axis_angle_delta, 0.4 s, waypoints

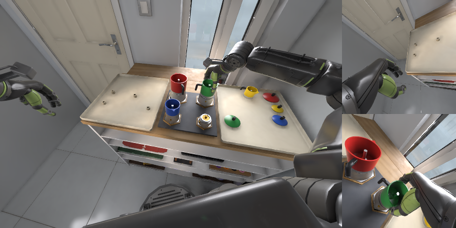R 545 -319 132, -1 0 -100, 100 -6 -1, 73, tips 15 2 124, 24 90 125, 6 90 125, -9 40 59, -21 39 54. L 446 334 204, 1 -1 -100, -99 -17 -1, 31, tips 16 -24 124, 23 -69 125, 6 -70 125, -10 -40 66, -21 -39 59. Base. Camera 97 -16 500, 62 -13 -77, -20 -98 0

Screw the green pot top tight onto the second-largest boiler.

right position: 0.1 0.0 -0.2; rotation: -0.01 0.00 -1.00 45.9; gripper: 5.8; thumb: 0.2 1.9 0.0; index: -0.1 -1.0 0.0; middle: 0.0 -1.0 -0.1; ring: 0.0 0.1 -0.2; little: 0.0 0.1 -0.2
left position: 0.0 0.0 0.0; gripper: 3.0; thumb: 0.0 0.0 0.0; index: 0.0 0.0 0.0; middle: 0.0 0.0 0.0; ring: 0.0 0.0 0.0; little: 0.0 0.0 0.0
base: 0.0 0.0 0.0
